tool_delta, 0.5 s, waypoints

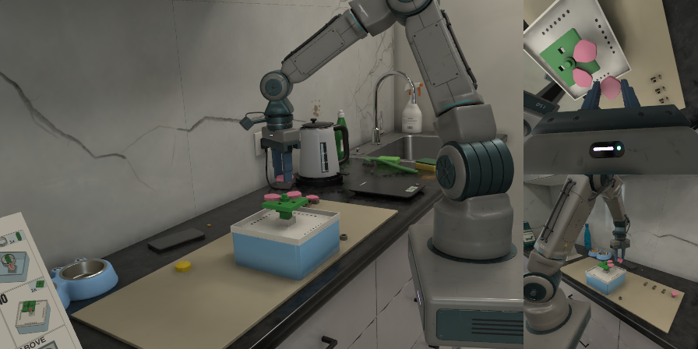R 31 311 1193, 1 100 1, -47 -1 88, 36. Base. Camera 506, -2 25 97, 100 7 0

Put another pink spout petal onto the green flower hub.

R568419480500500454488 B500500500
